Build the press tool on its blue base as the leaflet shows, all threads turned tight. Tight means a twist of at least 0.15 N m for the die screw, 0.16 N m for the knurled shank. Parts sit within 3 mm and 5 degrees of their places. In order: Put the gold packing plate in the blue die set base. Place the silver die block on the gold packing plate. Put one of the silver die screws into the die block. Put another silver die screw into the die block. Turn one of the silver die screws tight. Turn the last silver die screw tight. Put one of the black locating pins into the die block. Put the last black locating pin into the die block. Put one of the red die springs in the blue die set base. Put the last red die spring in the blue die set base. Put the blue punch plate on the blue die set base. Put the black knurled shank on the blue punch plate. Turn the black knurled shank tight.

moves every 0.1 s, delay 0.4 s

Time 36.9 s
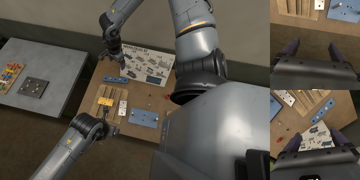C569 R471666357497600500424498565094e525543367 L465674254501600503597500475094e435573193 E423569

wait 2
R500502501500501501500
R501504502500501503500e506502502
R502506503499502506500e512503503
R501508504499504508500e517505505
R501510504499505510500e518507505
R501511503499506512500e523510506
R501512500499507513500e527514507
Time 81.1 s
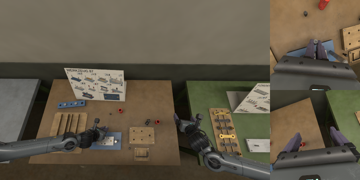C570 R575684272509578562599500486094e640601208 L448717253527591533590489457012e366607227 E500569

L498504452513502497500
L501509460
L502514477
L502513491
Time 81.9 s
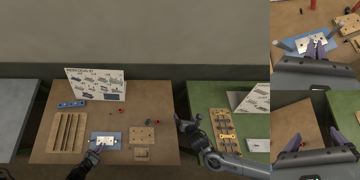C570 R575684272509578562599500486094e640601208 L444720228538566565586500450012e370621202 E500569

hold
hold
L500501500501500499500
L500503501501501498500
L500504501501501497500
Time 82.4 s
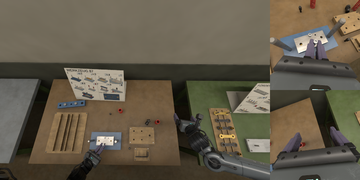C570 R575684272509578562599500486094e640601208 L444721227538566565586500449012e371622202 E500569

L500504501
L500504500500500498500
L501505500
L500505500
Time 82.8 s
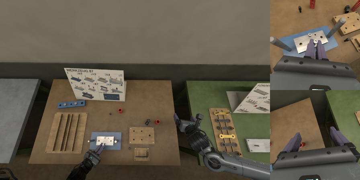C570 R575684272509578562599500486094e640601208 L444722227540564565586498449012e372622202 E500569

L500505500
L500505500
L500505500
L500504500
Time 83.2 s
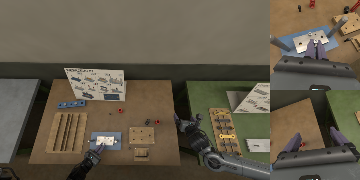C570 R575684272509578562599500486094e640601208 L444724228542563565586496449012e372623202 E500569

hold
hold
hold
L500500500500500500511
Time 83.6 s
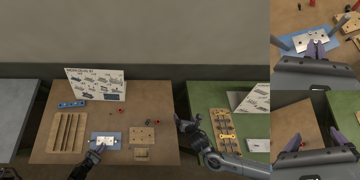C570 R575684272509578562599500486094e640601208 L444726228542563565586497449012e374625202 E500569

hold
hold
hold
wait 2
L498494498
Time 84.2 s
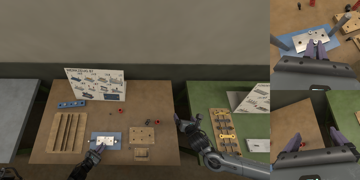C570 R575684272509578562599500486094e640601208 L444726228542563565586496449022e374625202 E500569

L496484494499499499500
L495482492494493494500
L496487494485483487500e490486501
L499493498479476482500
L500498501478473480500
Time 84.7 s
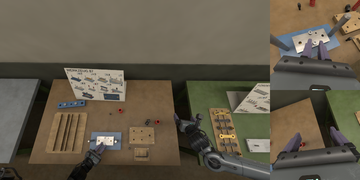C570 R575684272509578562599500486094e640601208 L444725227542563565586496449023e373624202 E500569

L501502501478471480500
L501502501478470480500
L501502501479469481500
L500502501479468482500
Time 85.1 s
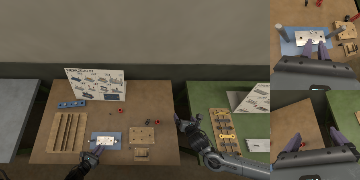C570 R575684272509578562599500486094e640601208 L443720225539569561592473473023e369618202 E500569

L501502502480468483503
L501502502480467484500e498497504
L501502501480466485500
L501502502481465486500
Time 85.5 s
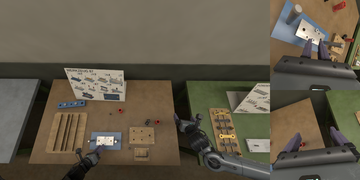C570 R575684272509578562599500486094e640601208 L443720225534577554579445528023e367616201 E500569

L501502501482464487500
L501502501483464488500
L501502502483464488500
L500502502484463489500
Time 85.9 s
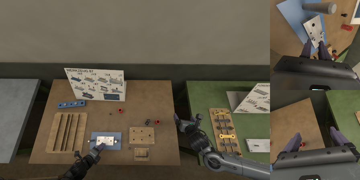C570 R575684272509578562599500486094e640601208 L443721226529584545538446576026e366614202 E500569

L500502501484462491500
L501502500485461492500e501502504
L501501501486461492500
L501501502486461493500
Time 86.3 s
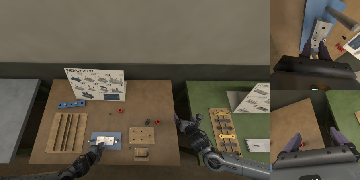C570 R575684272509578562599500486094e640601208 L444722227523590536481468593026e365613202 E500569

L501502500487460495500
L501502501488460496500
L501501501488460496500
L500501501489459497500
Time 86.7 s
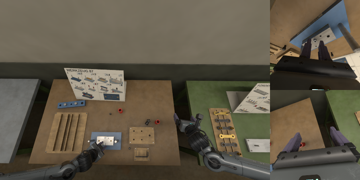C570 R575684272509578562599500486094e640601208 L444723227517595527428493569026e366614203 E500569

L501501501490459499500
L501501500490459500500e510514496
L501501501491459501500
L500502501492460502500
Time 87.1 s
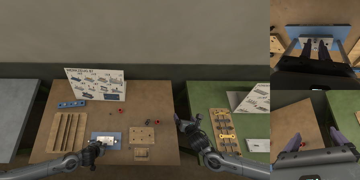C570 R575684272509578562599500486094e640601208 L444724228510598516401507515026e367616202 E500569

L500505499494468502500
L500509499496481501500
L500510499498491501500
L500505500
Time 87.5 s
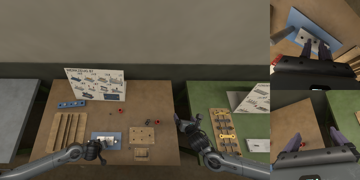C570 R575684272509578562599500486094e640601208 L445724228502600505416505447026e373624198 E500569

L500502500500499500500
L500500501
hold
hold
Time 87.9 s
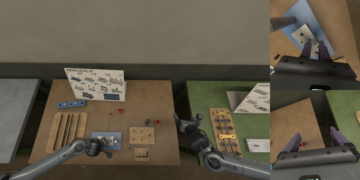C570 R575684272509578562599500486094e640601208 L445727228500600500432500427026e377628196 E500569

hold
hold
L500500500500500500474
hold
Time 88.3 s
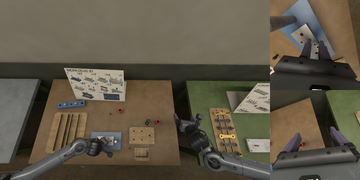C570 R575684272509578562599500486094e640601208 L445727228500600500433500426026e377628196 E500569

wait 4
L500500501500503500500
L500500501500516500500e498498511
L500500501500531500500
L501500500500544500500
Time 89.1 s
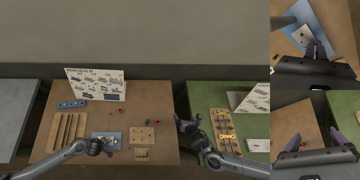C570 R575684272509578562599500486094e640601208 L445727228500600500433500426012e377628196 E500569

L501500501500552500500
L501500501500556500500e497495524
L501500501500556500500
L501500501500556500500
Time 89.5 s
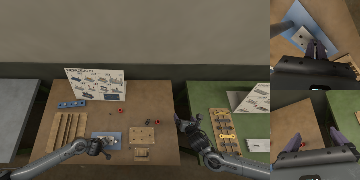C570 R575684272509578562599500486094e640601208 L445727228500600500417500445012e376627199 E500569

L501500501500557500500
L501500501500557500500e500495521
L501500500500556500500
L501500500500556500500
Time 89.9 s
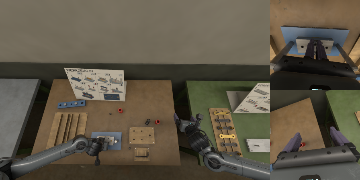C570 R575684272509578562599500486094e640601208 L445727228500600500403500525012e374625209 E500569

L501500500500556500500
L501500500500557500500e503495521
L501500500500557500500
L501500500500556500500
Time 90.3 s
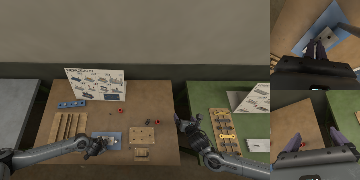C570 R575684272509578562599500486094e640601208 L444728228500600500456500590012e374623217 E500569

L501500500500556500500
L501500500500557500500e505494521
L501501500500557500500
L501501500500556500500
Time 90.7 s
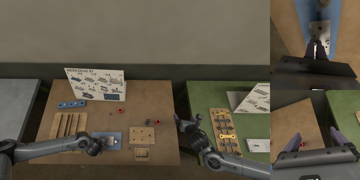C570 R575684272509578562599500486094e640601208 L444728228500600500541500591012e375620226 E500569

L501501500500556500500e507493522
L501501500500557500500
L501501500500557500500
L501501500500556500500e507495516
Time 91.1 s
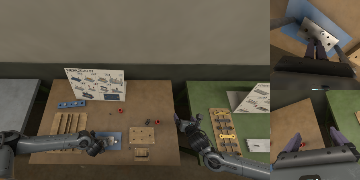C570 R575684272509578562599500486094e640601208 L445728228500600500596500528012e377618234 E500569

L500501500500556500500e503498507
L500501500500556500500e501500501
L500501500500556500500e500500500
L500501500500557500500e502499502
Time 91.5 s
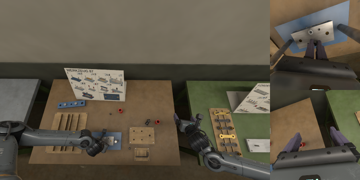C570 R575684272509578562599500486094e640601208 L445728228500600500583500444012e380615244 E500569

L500501500500555500500
L500501500500548500500
L500501500500538500500
L500501500500522500500
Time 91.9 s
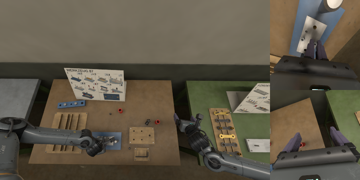C570 R575684272509578562599500486094e640601208 L445728228500600500512500401012e381614246 E500569

hold
hold
L500501500500499500510
L500501500500499500508
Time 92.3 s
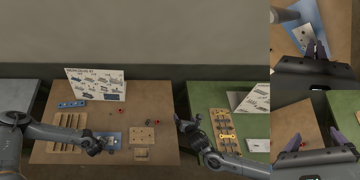C570 R575684272509578562599500486094e640601208 L445728228500600500443500418012e385612252 E500569

hold
hold
hold
hold
L501499500500498500500
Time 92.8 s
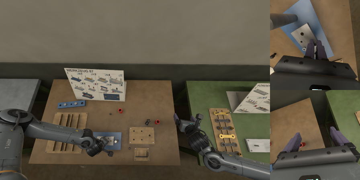C570 R575684272509578562599500486094e640601208 L445728228500600500437500422012e386612253 E500569

L501499500500485500500
L500500500500471500500
L499501499500459500500
L500500500500451500500
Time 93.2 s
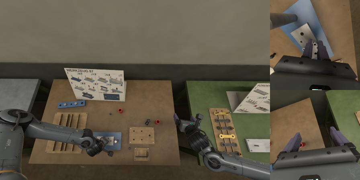C570 R575684272509578562599500486094e640601208 L445728228500600500438500422020e386612253 E500569

L500500500500448500500
L500500500500448500500
L500500500500448500500
L500500501500447500500
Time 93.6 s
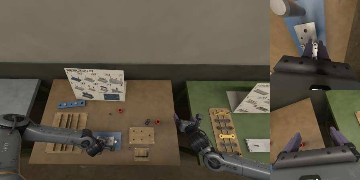C570 R575684272509578562599500486094e640601208 L445728228500600500473500404020e382614248 E500569

L500500500500447500500
L500500500500448500500
L500500500501448500500
L500500500501447500500
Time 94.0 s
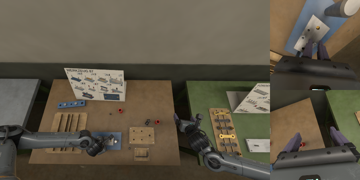C570 R575684272509578562599500486094e640601208 L445728228500600500551500414020e378617238 E500569

L500500500500447500500
L500500500500448500500e498505486
L500500500500448500500
L500500500500448500500
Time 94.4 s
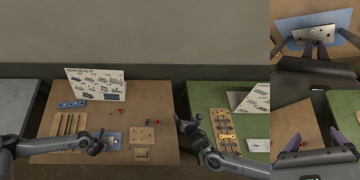C570 R575684272509578562599500486094e640601208 L445728228500600500597500477020e375620229 E500569

L500500500500448500500
L501500500500447500500
L500500500500447500500
L500500500500448500500
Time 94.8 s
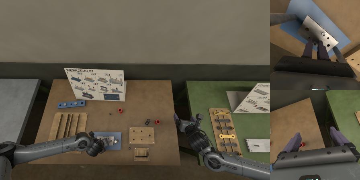C570 R575684272509578562599500486094e640601208 L445728228500600500584500555020e374622221 E500569

L500500500500448500500e501504485
L501500500500447500500
L500500501500447500500
L500500500500449500500
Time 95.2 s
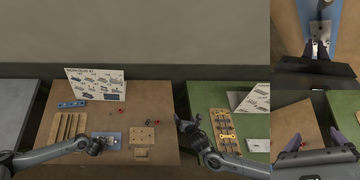C570 R575684272509578562599500486094e640601208 L445728228500600500518500598020e374624213 E500569

L500500500501456500500
L500500500501465500480
L500500500500480500500
L500500500
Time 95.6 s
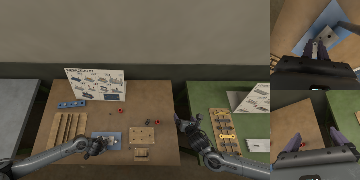C570 R575684272509578562599500486094e640601208 L445728228500600500441500581020e375626205 E500569

hold
hold
L500500500500500500500
L500500500500502500500
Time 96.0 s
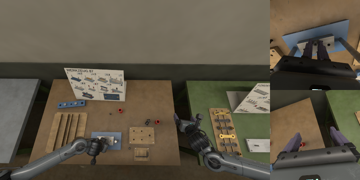C570 R575684272509578562599500486094e640601208 L445728228500600500408500540019e376628199 E500569

L501500500500515500500
L501500500500529500500
L501500500500541500500
L501500500500549500500e496494522
L500500500500552500500
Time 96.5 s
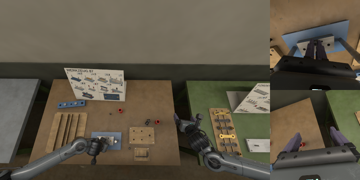C570 R575684272509578562599500486094e640601208 L445728228500600500409500541012e376628199 E500569

L500500500500552500500
L500500500500552500500
L500500500500552500500
L500500500500553500500
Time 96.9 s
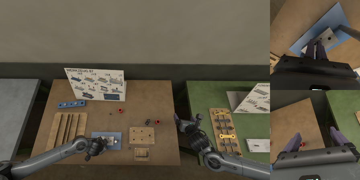C570 R575684272509578562599500486094e640601208 L445728228500600500447500585012e375626206 E500569

L500500500500553500500
L500500500500552500500e501495520
L500500500500552500500
L500500501500553500500
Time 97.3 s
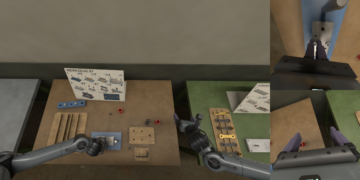C570 R575684272509578562599500486094e640601208 L445728228500600500524500597012e374624214 E500569

L501500501500553500500
L501500501500552500500
L501500501500552500500
L501501501501552500500e505494520
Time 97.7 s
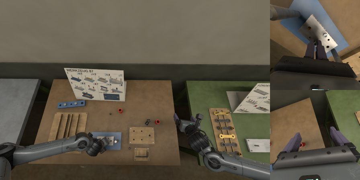C570 R575684272509578562599500486094e640601208 L445728228500600500587500549012e374621222 E500569

L501501501501553500500
L501501501500553500500
L501501500500552500500
L501501500500552500500
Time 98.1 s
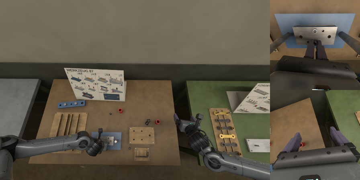C570 R575684272509578562599500486094e640601208 L445728228500600500596500471012e375619230 E500569

L501501500500553500500
L501501500500553500500
L501501500500551500500
L501501500500545500500e514493523
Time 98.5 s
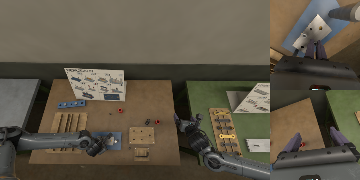C570 R575684272509578562599500486094e640601208 L444728228500600500545500411012e378616239 E500569

L501501500500535500500
L501501500500520500500
hold
hold
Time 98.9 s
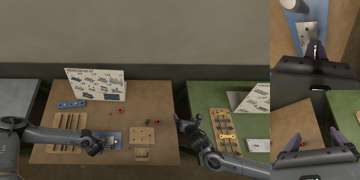C570 R575684272509578562599500486094e640601208 L444728228500600500467500406012e382613248 E500569

L501501500500499500510
L501501500500499500508
hold
hold
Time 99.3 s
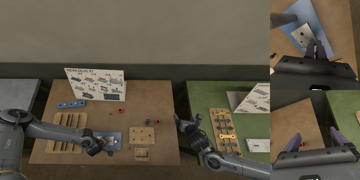C570 R575684272509578562599500486094e640601208 L444728228500600500437500422012e386612253 E500569

hold
hold
L500499500500497500500
L500499500500485500500
L500500499500471500500
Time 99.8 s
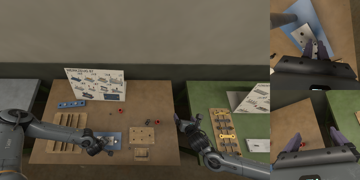C570 R575684272509578562599500486094e640601208 L445728228500600500437500422020e386612253 E500569

L500501499500459500500
L500500500501451500500
L500500500501448500500
L500500500500448500500
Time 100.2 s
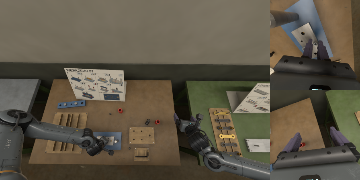C570 R575684272509578562599500486094e640601208 L445728229500600500445500416020e385612252 E500569

L500500501500448500500
L500500500500448500500
L500500499500447500500
L500500500500448500500
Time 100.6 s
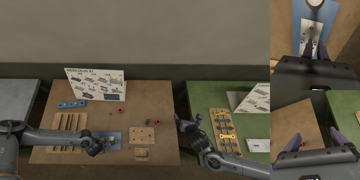C570 R575684272509578562599500486094e640601208 L445728228500600500523500403020e379616240 E500569

L500500501500448500500
L500500500501447500500
L500500500501447500500e497504485
L500500500500448500500
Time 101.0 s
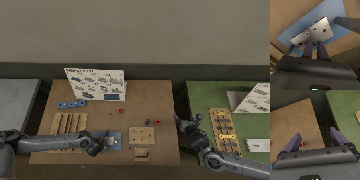C570 R575684272509578562599500486094e640601208 L445728228500600500581500441020e376619233 E500569

L500500501500448500500
L500500499500447500500
L500500499500447500500
L501500500500448500500
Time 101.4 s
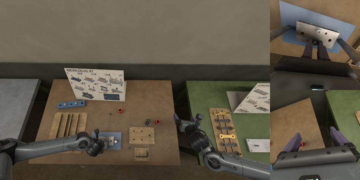C570 R575684272509578562599500486094e640601208 L445728228500600500598500518020e375621225 E500569

L500500501500448500500
L500500500500448500500
L500501500500447500500e501504484
L501501500500447500500
